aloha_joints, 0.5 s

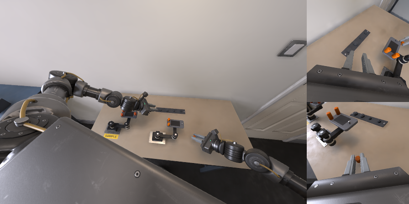R joints 43 47 -84 108 -19 -10 -131, 444 -109 45, 27 75 -60, 94 -33 0, 15. L joints 62 58 -105 120 -1 -28 -110, 497 200 111, 58 -53 -62, -68 -73 0, 25. Torso joints 811. Head 25 52. Camera 118 32 701, 56 27 -78, 43 -90 0
[1.079, 1.008, -1.831, 2.089, -0.015, -0.493, -1.912, 0.22, 0.752, 0.826, -1.465, 1.889, -0.330, -0.170, -2.284, 0.14, 0.811, 0.440, 0.900]

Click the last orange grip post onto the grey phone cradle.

[1.078, 1.007, -1.831, 2.088, -0.014, -0.494, -1.913, 0.22, 1.058, 0.653, -1.484, 1.815, -0.637, 0.060, -2.205, 0.07, 0.812, 0.440, 0.900]
